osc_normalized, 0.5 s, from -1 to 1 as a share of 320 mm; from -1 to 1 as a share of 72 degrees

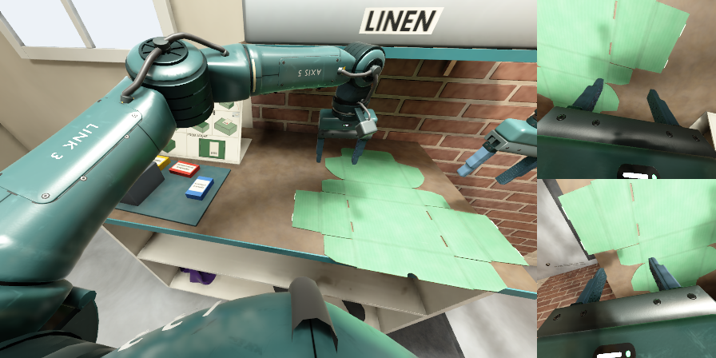R 508 -424 137, 8 9 -99, 4 99 9, 75. L 517 -94 138, 8 -7 -99, 1 100 -7, 77. Base. Head 10 42. Camera 111 14 407, 73 13 -67, 17 -99 0

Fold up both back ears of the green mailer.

[0.092, -0.007, -0.199, -0.003, 0.004, 0.002, -0.06, 0.096, -0.002, -0.201, 0.001, -0.002, -0.006, -0.07, 0.000, 0.000, 0.000, 0.000, 0.000]
